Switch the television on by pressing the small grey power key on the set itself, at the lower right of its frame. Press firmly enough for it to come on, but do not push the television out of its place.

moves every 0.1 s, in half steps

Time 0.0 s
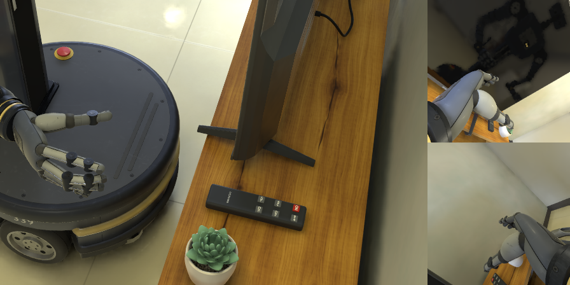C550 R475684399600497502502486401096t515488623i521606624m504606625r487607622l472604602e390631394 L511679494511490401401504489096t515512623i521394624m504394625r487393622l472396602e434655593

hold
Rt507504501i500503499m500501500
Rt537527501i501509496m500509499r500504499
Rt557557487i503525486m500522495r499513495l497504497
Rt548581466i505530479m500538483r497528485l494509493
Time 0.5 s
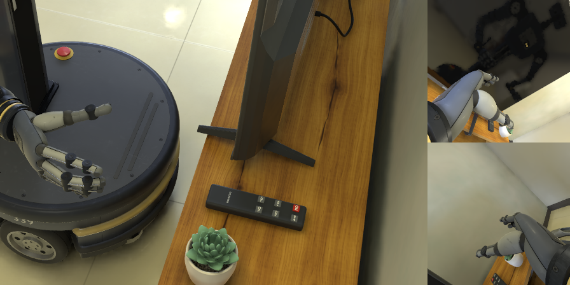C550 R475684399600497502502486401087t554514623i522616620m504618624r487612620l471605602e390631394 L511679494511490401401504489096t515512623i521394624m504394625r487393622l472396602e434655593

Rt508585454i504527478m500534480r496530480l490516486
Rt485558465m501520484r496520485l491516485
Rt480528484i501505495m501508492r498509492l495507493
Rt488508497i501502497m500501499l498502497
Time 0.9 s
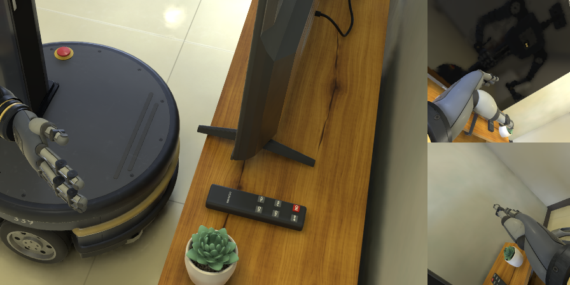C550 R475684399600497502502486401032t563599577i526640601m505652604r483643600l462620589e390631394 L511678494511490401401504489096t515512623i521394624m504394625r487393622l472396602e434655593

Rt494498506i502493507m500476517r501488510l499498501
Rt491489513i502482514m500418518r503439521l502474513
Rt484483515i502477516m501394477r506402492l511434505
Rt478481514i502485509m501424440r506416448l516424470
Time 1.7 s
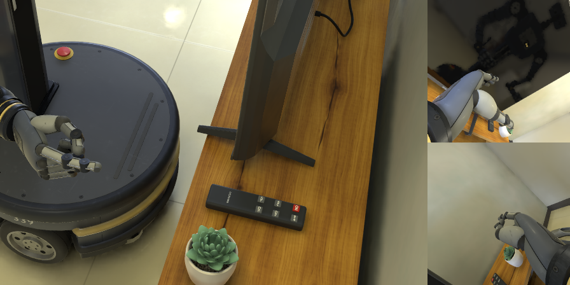C550 R475684399600497502502486401000t533581593i529610621m506540565r490537559l478536558e390631394 L511678494511490401401504489096t515512623i521394624m504394625r487393622l472396602e434655593

R503506508497500503500t500497501m500500499l500502497
R509514520494498509500t500498500l500501497
R514524534490496513500
R520534548486494517500
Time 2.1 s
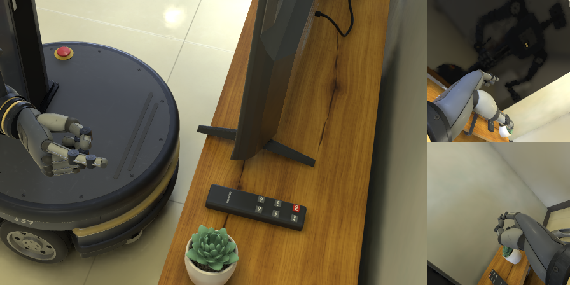C550 R477687404600503504504482402000t533578594i529609621m506540564r490537559l478537554e390633397 L511679494511490401401504489096t515512623i521394624m504394625r487393622l472396602e434655593

R524544558482492524500
R527550566479490527500
R529552568479490527500
R532552568479490530500
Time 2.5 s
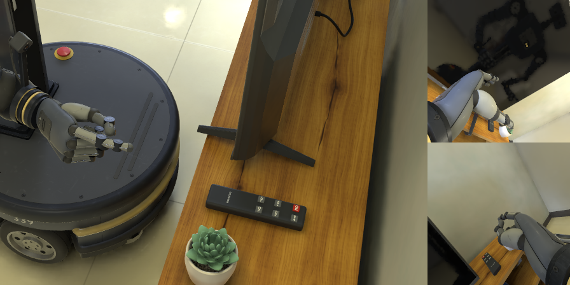C550 R483698417597522508514470406000t533578594i529609621m506540564r490537559l478537554e391641404 L511679494511490401401504489096t515512623i521394624m504394625r487393622l472396602e434655593

R532550568479490530500
R532550565478490528500e514536534
R533550563478490528500e519536535
R534550562479490530500e517536539
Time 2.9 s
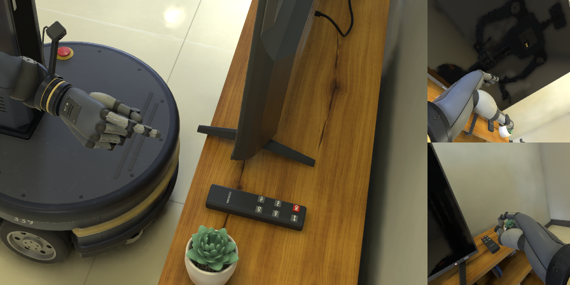C550 R490710432590543509529459413000t533578594i529609621m506540564r490537559l478537554e394649412 L511678494511490401401504489096t515512623i521394624m504394625r487393622l472396602e434655593

R534550562479490530500e519536544
R537550559478490528500
R540550556479490527500
R541552555480490528500
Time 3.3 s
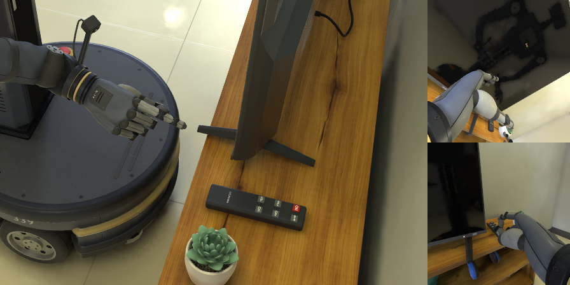C550 R497722445578562507544454423000t533578594i529609621m506540564r490537559l478537554e398657422 L511678494511490401401504489096t515512623i521394624m504394625r487393622l472396602e434655593

R544550549480492528500
R546548539480492526500
R543542528483492523500
R537536517486494520500
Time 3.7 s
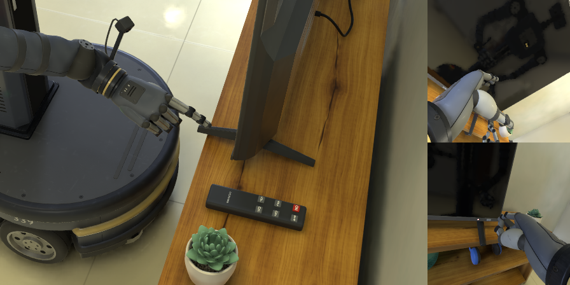C550 R506733453564576501557453432000t533578594i529609621m506540564r490537559l478537554e406664433 L511679494511490401401504489096t515512623i521394624m504394625r487393622l472396602e434655593

R528528508489496514500
R521520501494496509500
R514512497
R508506497499500501500
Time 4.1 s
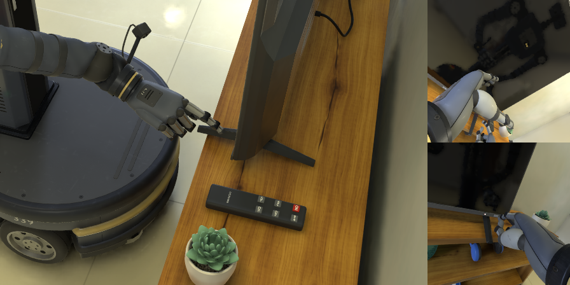C550 R511738454559581499562454437000t533578594i529609621m506540564r490537559l478537554e410666436 L511679494511490401401504489096t515512623i521394624m504394625r487393622l472396602e434655593

R504504499
hold
hold
hold
R504500499
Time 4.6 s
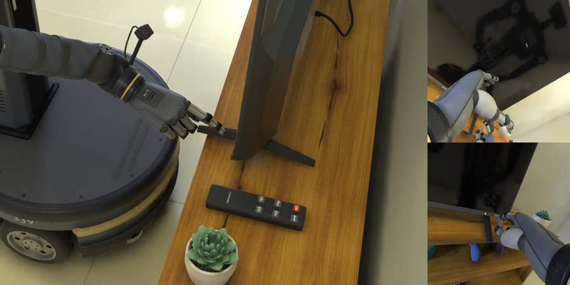C550 R512738454558581498562454437000t533578594i529609621m506540564r490537559l478537554e411667436 L511679494511490401401504489096t515512623i521394624m504394625r487393622l472396602e434655593

R511502497
R516504496
R517502497
R516502496
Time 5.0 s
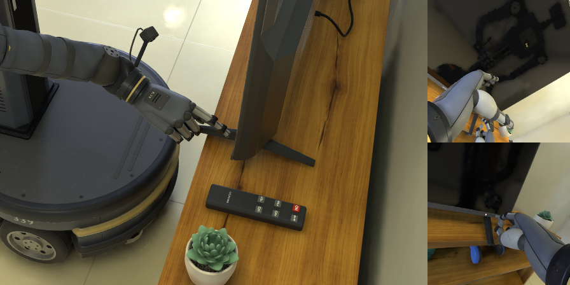C550 R515739453559581498562454437000t533578594i529609621m506540564r490537559l478537554e413668437 L511679494511490401401504489096t515512623i521394624m504394625r487393622l472396602e434655593

R514502497e513504493
R514500497
R514498494
R510500496
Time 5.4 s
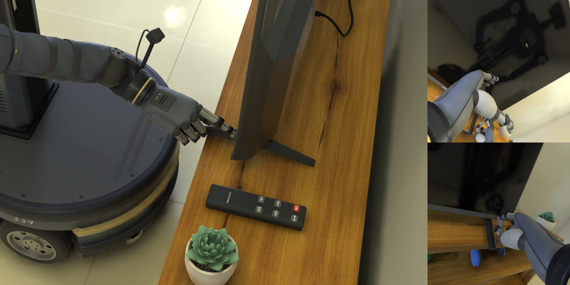C550 R517739452559581498562454437000t533578594i529608622m506540564r490537559l478537554e415668436 L511678494511490401401504489096t515512623i521394624m504394625r487393622l472396602e434655593

R508502497
R503502500
R492502503
R472498506i500503499
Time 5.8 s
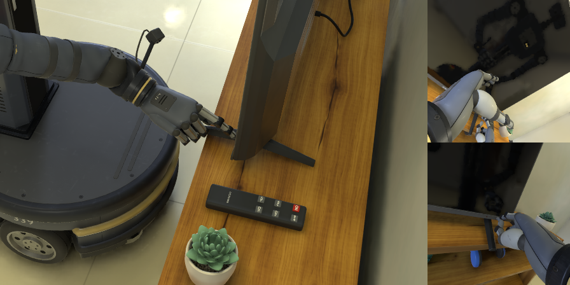C550 R517739452559581498562453437000t533578594i529608622m506540564r490537559l478537554e415668436 L511679494511490401401504489096t515512623i521394624m504394625r487393622l472396602e434655593

R451492507i500503499
R431482505i500501500
R418472501
R411460494
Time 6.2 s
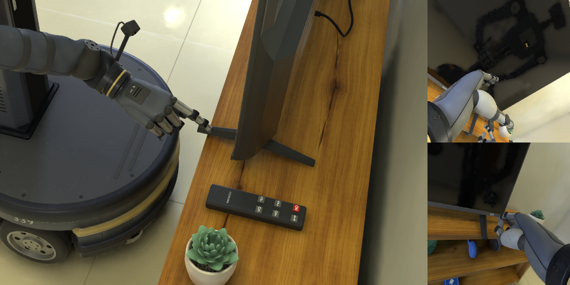C550 R503735453558581498562454437000t533578594i529610621m506540564r490537559l478537554e404663434 L511678494511490401401504489096t515512623i521394624m504394625r487393622l472396602e434655593

R409452484e429448458
R412444475
R418442472
R431446474
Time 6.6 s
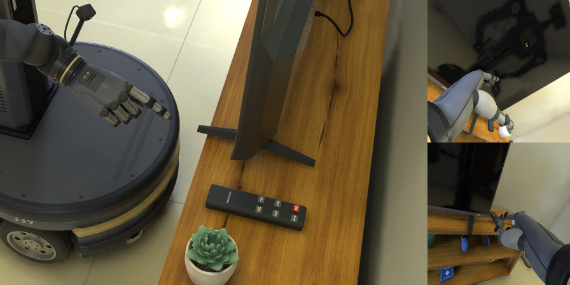C550 R484723449558581498562454437000t533578594i529610621m506540564r490537559l478537554e389651424 L511679494511490401401504489096t515512623i521394624m504394625r487393622l472396602e434655593

R446454478
R463466480
R474476486
R487488493
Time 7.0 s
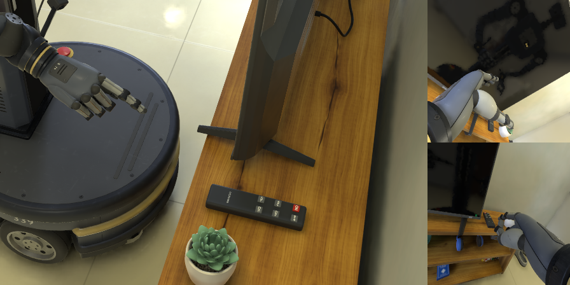C550 R475715445558581498562454437000t533578594i529610621m506540564r490537559l478537554e383642418 L511679494511490401401504489096t515512623i521394624m504394625r487393622l472396602e434655593

hold
hold
hold
Rt499494509i499499501m500499505
Rt497473524i496498502m500501524r500497513l501498504
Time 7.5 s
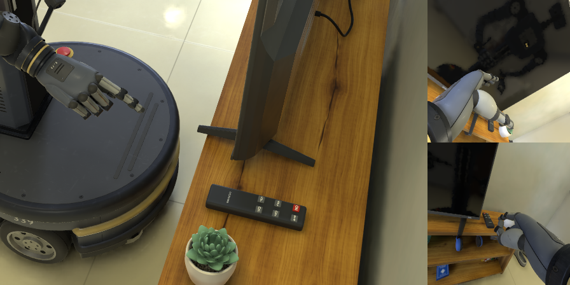C550 R475715444558581498562454437000t533576596i528610621m506540565r490537559l478537554e383642418 L511678494511490401401504489096t515512623i521394624m504394625r487393622l472396602e434655593

Rt490436531i494497502m499526552r499509544l501498527
Rt487429520i494496502m499559553r497546560l498521550
Rt485439503m499556532r498570544l493561544
R499500499r499558516l494566518
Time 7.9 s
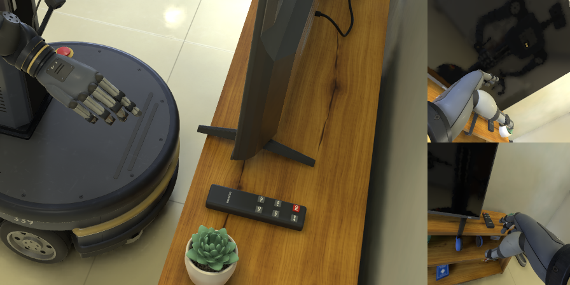C550 R475715445558581498562454437080t520503626i522607624m504589626r488578622l475560608e383642418 L511679494511490401401504489096t515512623i521394624m504394625r487393622l472396602e434655593

Rt495485497m500518500r500524500l498539497
Rr500509498l500514494
Rt500499500l499507497
Rr500503499
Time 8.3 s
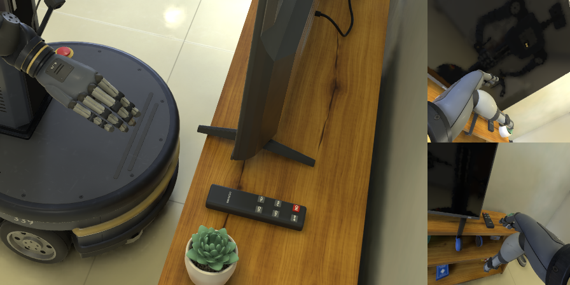C550 R474715444558581498562454437096t515488623i521606624m504606626r488606622l472603603e383641418 L511679494511490401401504489096t515512623i521394624m504394625r487393622l472396602e434655593

hold
Rl500501499
hold
hold
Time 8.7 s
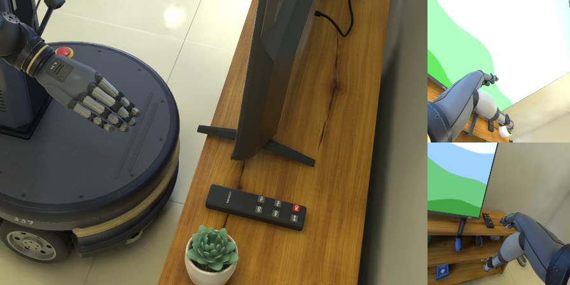C550 R474715444558581498562454437096t515488623i521606624m504607626r488607621l472602604e383641418 L511679494511490401401504489096t515512623i521394624m504394625r487393622l472396602e434655593

hold
hold
hold
hold
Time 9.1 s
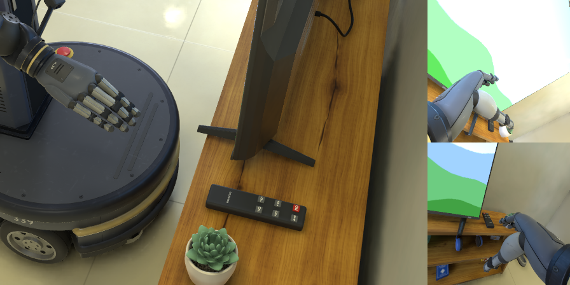C550 R474715444558581498562454437096t515488623i521606624m504607626r488607621l473601604e383641418 L511679494511490401401504489096t515512623i521394624m504394625r487393622l472396602e434655593

done
